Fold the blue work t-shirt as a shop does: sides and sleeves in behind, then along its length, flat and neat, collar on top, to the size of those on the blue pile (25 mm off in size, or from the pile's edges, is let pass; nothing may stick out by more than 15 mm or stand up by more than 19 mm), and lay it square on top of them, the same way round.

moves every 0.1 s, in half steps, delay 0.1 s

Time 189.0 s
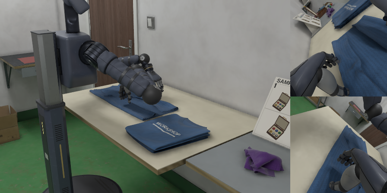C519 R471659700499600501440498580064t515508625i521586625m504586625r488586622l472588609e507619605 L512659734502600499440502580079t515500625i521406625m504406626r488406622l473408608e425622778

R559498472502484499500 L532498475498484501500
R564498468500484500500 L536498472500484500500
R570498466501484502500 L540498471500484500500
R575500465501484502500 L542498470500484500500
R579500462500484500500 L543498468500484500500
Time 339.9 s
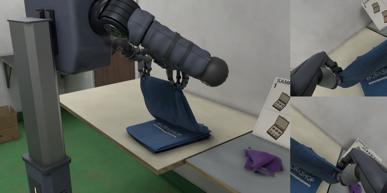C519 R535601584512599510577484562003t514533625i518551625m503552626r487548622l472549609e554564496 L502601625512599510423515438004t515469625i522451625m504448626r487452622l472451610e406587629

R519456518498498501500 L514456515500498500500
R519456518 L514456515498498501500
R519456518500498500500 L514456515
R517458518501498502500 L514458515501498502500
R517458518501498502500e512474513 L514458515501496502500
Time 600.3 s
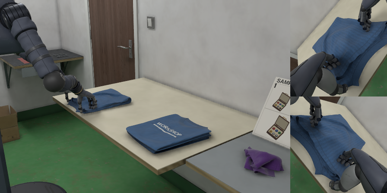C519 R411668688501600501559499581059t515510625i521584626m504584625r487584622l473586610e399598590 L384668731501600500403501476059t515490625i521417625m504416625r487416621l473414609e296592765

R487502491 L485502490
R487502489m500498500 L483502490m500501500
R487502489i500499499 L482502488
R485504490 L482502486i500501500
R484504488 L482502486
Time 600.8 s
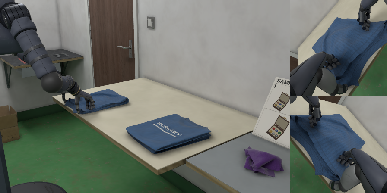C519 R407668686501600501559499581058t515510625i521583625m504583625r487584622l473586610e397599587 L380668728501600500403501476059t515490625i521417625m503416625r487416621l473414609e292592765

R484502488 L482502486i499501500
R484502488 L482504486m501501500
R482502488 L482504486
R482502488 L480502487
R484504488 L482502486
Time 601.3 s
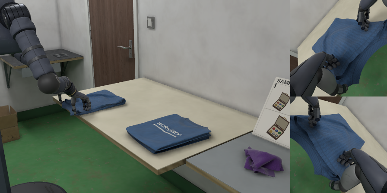C519 R403668683501600501559499581058t515510625i521583625m504583625r487584622l473586610e394599584 L375668724501600500403501476059t515490625i521417625m504416625r487416621l473414609e289593763

R487504489 L482502486
R487502489i500500501m500499501 L482502488
R487502489 L485504492
R489504491 L487504491i501501500
R490504492 L489502491
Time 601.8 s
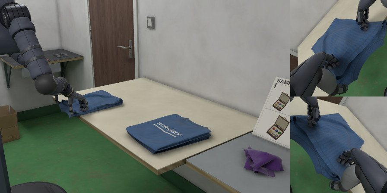C519 R399668680501600501559499581059t515510625i521583626m504584626r487584622l473586610e392599582 L371669721501600500403501476059t515490625i521417625m504416625r487416621l473414609e286593762

R492504492m501498500 L490502492
R492504494 L492504494
R492504494 L492504494
R492504494 L492502494m499501500
R495504495i499500499m500497499 L493502496i500501500
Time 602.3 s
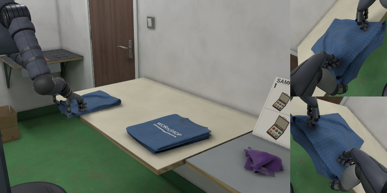C519 R397668679501600501559498581059t515510625i521583626m504584626r487584622l473586610e391598580 L369668720501600500403501476059t515490625i521417625m504417625r487416621l473414609e284594762

R495504497 L495504497
hold
R499504498
Li500501500
Ri501500500m500499500
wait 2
Ri500500501
Rm499499501
Rm499500501 Lm501502501
hold
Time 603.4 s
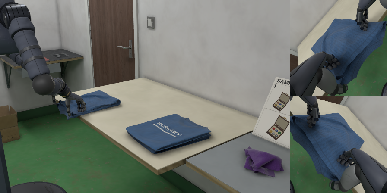C519 R397668678501600501559499581058t515510625i521583626m504583625r487584622l473586610e391598580 L368669719501600500403501476059t515490625i521417625m504417625r487416621l473414609e284594761

hold
Lm500501500
hold
Rt500499500i501502500m500501500r500501500l500501500 Lt500501500r500499500l500499500
R500496500t500493500i501509500m500508500r500507500l500506499 L499496498t500507500i500493500m500493500r500493500l500496500
R500486500i501510500m500509500 L499486498i500492500m500492500l500496500
R502478501i500509499m500509500 L500478500i499492500m500491500
R502472501i500504499m500504500 L502472501i500497500m500496500l500497499
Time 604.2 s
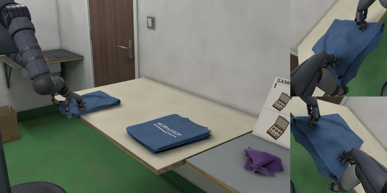C519 R397666678500600501559499581073t515504625i522592626m504591626r487590622l473592608e391598580 L368666719501600500403500476072t515496625i521409625m504409626r487409621l472410609e283593762

R502470499501502498500i499499500m500499500l500501500 L502470501503498497500i500501500m500500499
R502470499506506492500i500497500 L502468501506494490500i500501500m500502500
R502470501511508487500 L502468501508492485500i500501500
R507468502513508486500i500498500 L505468503510492485500
R511468503513510486500 L510468506508490485500
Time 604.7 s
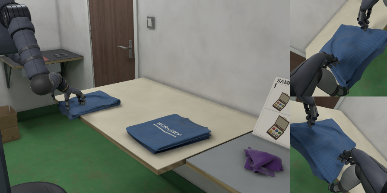C519 R398657679509599508563489577073t515503625i521590625m504591626r487591622l473592608e388598577 L369657720510599506405511471073t515497625i521409625m504410626r487409621l472407608e280593761

R514468505511510487500 L515468508508490485500e496502495
R518466505511508487500 L518468512510492485500e501502498
R521466507511508487500 L518466514510492485500
R525466508511510487500e498502499 L521464515508492485500
R527462507513510486500 L525464516508492485500
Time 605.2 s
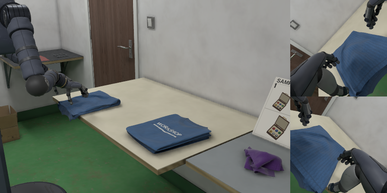C519 R404648681522596517567472569073t515503625i521590625m504591626r487591622l473592608e385598575 L374647724523596516410527465073t515497625i521409625m504410626r487409621l472407608e280594760

R529462509513508486500 L528464517510490483500
R530464511511508487500 L528462517510490483500
R523472508508506492500 L520472513508494490500
R509486504 L510488508
hold
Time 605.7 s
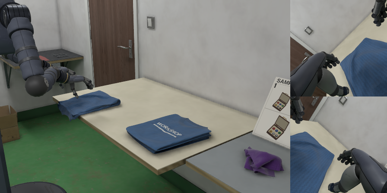C519 R411639683532592523568461562073t515503625i521590625m504591626r487591622l473592608e385598575 L380639728532592524416539462073t515497625i521409625m504410626r487409621l472407608e282596758

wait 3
R500502500
R501502502
L499502498
hold
L500500500
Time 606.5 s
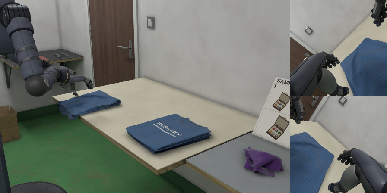C519 R411639683532592523568461562073t515503625i521590625m504591626r487591622l473592608e385598576 L380640728532592524416539462073t515497625i521409625m504410626r487409621l472407608e282596758

hold
B499500500
B493500500
B481500500
B468500500
B457500500
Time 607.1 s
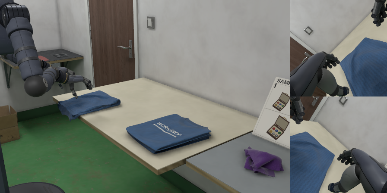C519 R407640681531592523568461562073t515503625i521590625m504591626r487591622l473592608e378598571 L377640725532592524416539462073t515497625i521409625m504410626r487409621l472407608e275596754

B448500501
L495498497499500498500 B442500501
B439500500
B438500500
B439500500
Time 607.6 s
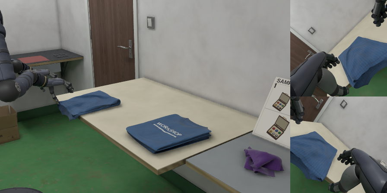C519 R380639664532592523568461562073t515503625i521590625m504591626r487591622l473592608e352598554 L350640708532592523417539462073t515497625i521409625m504410626r487409621l472407608e248596737

B444500500
B452500500
R502502501 B461500500
B472500500
B485500500
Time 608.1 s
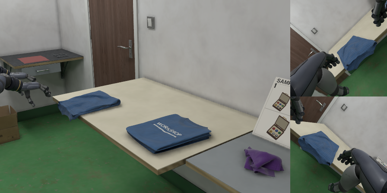C519 R357639648532592523568460562073t515503625i521590625m504591626r487591622l473592608e331598540 L327639693533591524417540462073t515497625i521409625m504410626r487409621l472407608e227596723

hold
hold
hold
hold
hold
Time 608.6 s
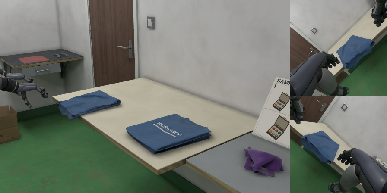C519 R356640648532592523568461562073t515503625i521590625m504591626r487591622l473592608e330598540 L326640692532592523416539461073t515497625i521409625m504410626r487409621l472407608e227596723

hold
R500506500 L500506500
R502516501e500516500 L502516501e500516500
R501526502e502530499 L500526500e500530500
R500536500e502538499 L500534500e501538502
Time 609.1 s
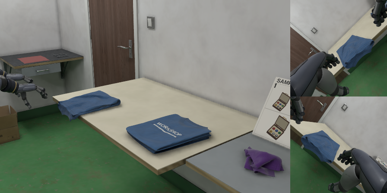C519 R356642648532592523568461562073t515503625i521590625m504591626r487591622l473592608e330602540 L326642692532592523417539462073t515497625i521409625m504410626r487409621l472407608e226599722

R499544498e498540501 L500544500e500540500
R500550500e496542501 L500552500e499542498
R500548500e496542501 L500548500e499542496
R500542500e500540500 L500542500e499540498
R500536500e502540499 L500536500e500540500
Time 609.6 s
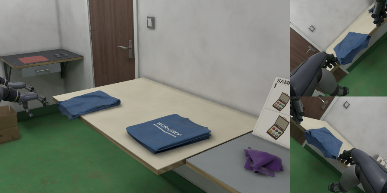C519 R356655647532592523568461562073t515503625i521590625m504591626r487591622l473592608e330613540 L326655692533592524417539462073t515497625i521409625m504410626r487409621l472407608e226610722

R500540500e500540500 L500540500e500540500
R500540500e500540500 L500540500e500540500
R500540500e500540500 L500540500e500540500
R500538500e500540500 L500538500e500540500
R500538500e500540500 L500538500e500540500
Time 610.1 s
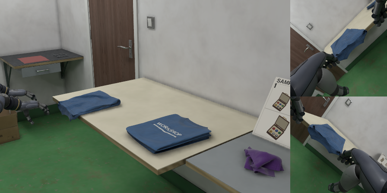C519 R356666648532592523568461562073t515503625i521590625m504591626r487591622l473592608e330624540 L326666692533592524417539462073t515497625i521409625m504410626r487409621l472407608e226622722

R500538500e500540500 L498538501e500540500
R500538500e500540500 L498540501e500540500
R500540500e500540500 L500540500e500540500
R500542500e500540500 L500540500e502540499
R500538500e500540500 L500538500e500540500
